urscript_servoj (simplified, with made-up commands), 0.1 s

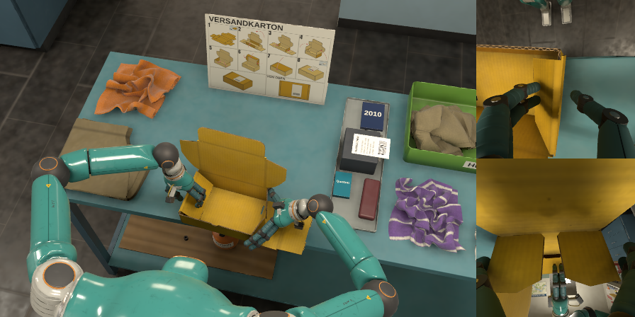R joints 44 53 -46 92 -72 55 26, 453 -103 834, 1 79 -61, -100 4 3, 126, tips 0 -99 128, 12 99 131, -12 97 132. L joints 82 50 -79 97 -92 70 147, 463 106 852, -2 -16 -99, 9 98 -16, 46, tips 0 32 146, 12 -31 146, -12 -31 146. Torso joints 478. Base. Camera -241 -281 2287, 52 16 -84, 22 -97 -5
right: servoj([0.7733, 0.9237, -0.7953, 1.6143, -1.2491, 0.9544, 0.4479])
right: rq_move(0)
right: set_thumb([0.000, -0.099, 0.128])
right: set_index([0.012, 0.099, 0.131])
right: set_middle([-0.012, 0.097, 0.132])
left: servoj([1.4264, 0.8716, -1.3772, 1.6860, -1.6010, 1.2245, 2.5706])
left: rq_move(163)
left: set_thumb([0.000, 0.032, 0.146])
left: set_index([0.012, -0.031, 0.146])
left: set_middle([-0.012, -0.031, 0.146])
set_torso([0.478])
set_base([0.000, 0.000, 0.0000])

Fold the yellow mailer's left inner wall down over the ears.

right: set_index([0.012, 0.099, 0.130])
right: set_middle([-0.012, 0.099, 0.130])
left: servoj([1.4260, 0.8708, -1.3779, 1.6844, -1.6018, 1.2250, 2.5705])
left: rq_move(169)
left: set_thumb([0.000, 0.027, 0.146])
left: set_index([0.012, -0.031, 0.147])
left: set_middle([-0.012, -0.031, 0.147])
